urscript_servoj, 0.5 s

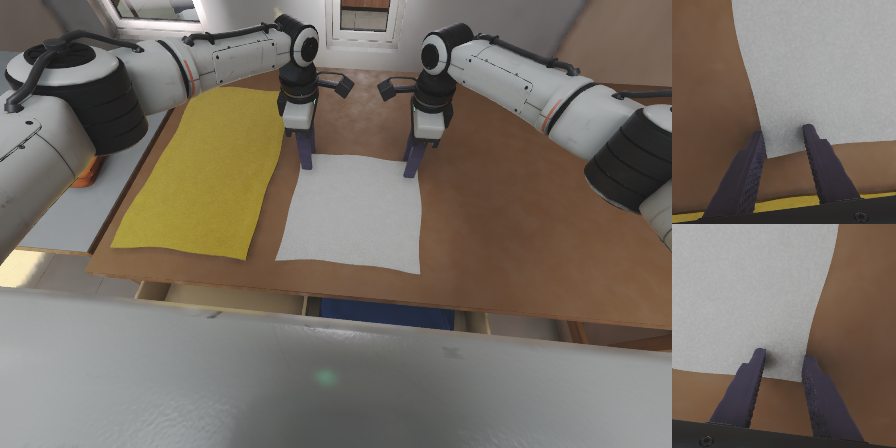R joints 75 10 -85 46 78 -82 -54, 601 -119 163, 0 0 -100, 100 -1 0, 40. L joints 80 9 -97 44 89 -77 -55, 604 118 162, 0 0 -100, -100 0 0, 41. Torso joints 374. Base. Head 6 60. Camera 136 7 671, 50 5 -87, 10 -100 0
servoj([1.3154, 0.1763, -1.4757, 0.7977, 1.3544, -1.4299, -0.9391]) # right
rq_move(176) # right
servoj([1.3967, 0.1638, -1.6874, 0.7730, 1.5530, -1.3448, -0.9541]) # left
rq_move(173) # left
set_torso([0.374])
set_base([0.000, 0.000, 0.0000])
set_head([0.0981, 1.0497])

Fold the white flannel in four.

servoj([1.3100, 0.1720, -1.4760, 0.7876, 1.3522, -1.4241, -0.9441]) # right
servoj([1.3852, 0.1554, -1.6869, 0.7531, 1.5495, -1.3366, -0.9640]) # left
rq_move(179) # left
set_base([0.000, 0.000, -0.0001])
